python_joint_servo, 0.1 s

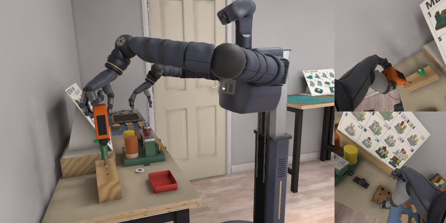R joints 80 76 -75 125 63 -71 51, 492 -305 198, 0 0 -100, 100 2 0, 85, tips 15 -3 125, 21 96 125, 4 96 125, -13 98 121, -27 95 107. L joints 99 37 -87 77 69 -77 49, 687 225 283, -3 1 -100, -99 -13 3, 36, tips 13 -21 124, 24 -72 125, 6 -73 125, -10 -43 56, -22 -42 50. Torso joints 736. Base. Camera 644 990 426, -22 -95 -20, -97 23 -5
right.servo_j([1.389, 1.329, -1.309, 2.183, 1.093, -1.237, 0.894])
right.gripper.move(0.085)
right.move_thumb(0.015, -0.003, 0.125)
right.move_index(0.021, 0.096, 0.125)
right.move_middle(0.004, 0.096, 0.125)
right.move_ring(-0.013, 0.098, 0.121)
right.move_little(-0.027, 0.095, 0.107)
left.servo_j([1.736, 0.646, -1.510, 1.344, 1.198, -1.343, 0.848])
left.gripper.move(0.036)
left.move_thumb(0.013, -0.021, 0.124)
left.move_index(0.024, -0.072, 0.125)
left.move_middle(0.006, -0.073, 0.125)
left.move_ring(-0.010, -0.043, 0.056)
left.move_little(-0.022, -0.042, 0.050)
torso.move(0.736)
base.move(0.000, 0.000, 0.000)

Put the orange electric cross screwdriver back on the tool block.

right.servo_j([1.389, 1.331, -1.309, 2.185, 1.092, -1.235, 0.895])
right.move_ring(-0.013, 0.097, 0.122)
right.move_little(-0.027, 0.098, 0.105)
left.servo_j([1.728, 0.651, -1.512, 1.359, 1.186, -1.337, 0.862])
left.gripper.move(0.021)
left.move_thumb(0.017, -0.051, 0.115)
left.move_index(0.022, -0.056, 0.121)
left.move_middle(0.005, -0.059, 0.121)
